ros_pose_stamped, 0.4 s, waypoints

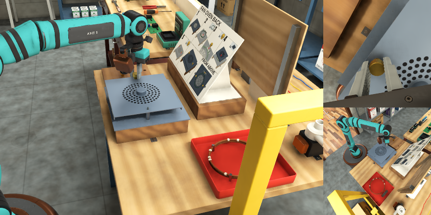R 744 -47 986, 0 0 -100, 35 -94 0, 23. Camera 26 -944 1649, 57 58 -59, 73 -68 3
pose: {position: {x: 0.7440, y: -0.0471, z: 0.9857}, orientation: {x: 0.984, y: 0.178, z: -0.001, w: 0.002}}
gripper: {position: 0.0234}

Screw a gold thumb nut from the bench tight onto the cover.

pose: {position: {x: 0.7438, y: -0.0467, z: 0.9844}, orientation: {x: 0.984, y: 0.178, z: -0.001, w: 0.002}}
gripper: {position: 0.0344}
